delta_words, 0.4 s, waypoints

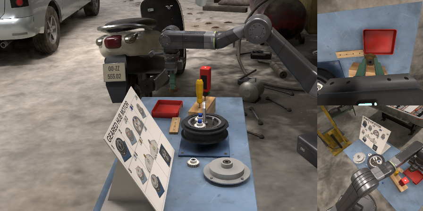R 34 659 1829, 1 100 -1, 13 1 99, 22. Base. Camera 806, -2 38 92, 100 4 0

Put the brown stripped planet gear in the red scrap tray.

R left 22 down 65 away 40 tipaway 0 close 22 B500500500
